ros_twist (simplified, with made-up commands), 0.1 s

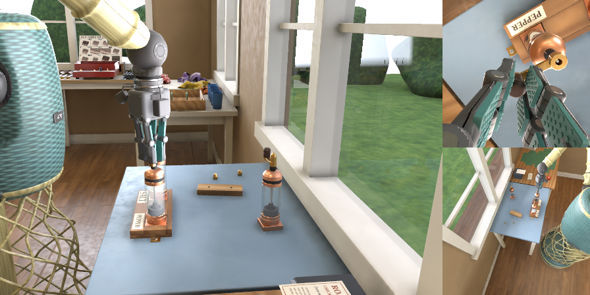R 521 -241 1021, 0 0 -100, 60 80 0, 14. Base. Camera 711 -1111 1310, -3 95 -30, 100 4 1

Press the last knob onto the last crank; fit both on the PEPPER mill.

twist: {linear: {x: 0.000, y: -0.001, z: -0.042}, angular: {x: 0.00, y: 0.00, z: 0.00}}
gripper: {position: 0.000}
cmd_vel: {linear: {x: 0.000, y: 0.000}, angular: {z: 0.00}}
